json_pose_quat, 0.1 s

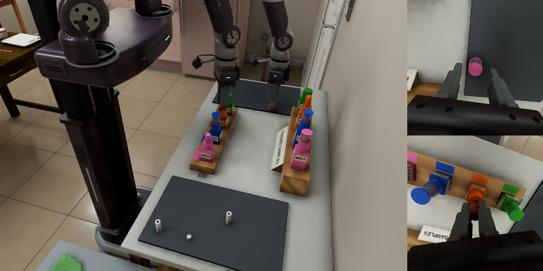R 349 46 126, -1 -1 -100, -46 89 -1, 16. L 505 238 60, 0 0 -100, 7 100 0, 46. Base. Camera 524 -780 646, -22 75 -62, 96 29 1
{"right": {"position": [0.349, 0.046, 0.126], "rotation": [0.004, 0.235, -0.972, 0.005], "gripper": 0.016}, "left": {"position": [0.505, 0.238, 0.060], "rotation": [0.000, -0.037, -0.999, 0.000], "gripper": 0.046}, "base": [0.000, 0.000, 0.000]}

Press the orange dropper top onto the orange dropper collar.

{"right": {"position": [0.350, 0.046, 0.114], "gripper": 0.009}, "left": {"position": [0.506, 0.239, 0.042]}}
